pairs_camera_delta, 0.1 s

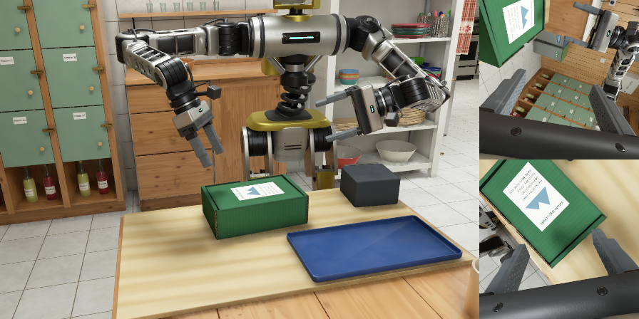R -64 -10 976, 43 88 22, -25 35 -90, 80. L 207 -93 997, -94 30 18, -34 -89 -31, 80. Base. Camera 1302, -3 -93 -36

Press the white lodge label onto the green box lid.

R: position x=-41 y=-10 z=-11 rotation rx=+0.1 ry=+1.9 rz=+0.7 | L: position x=+0 y=+0 z=+0 rotation rx=+0.0 ry=+0.1 rz=+0.0 | base forward=+0 left=+0 turn_left=+0.0
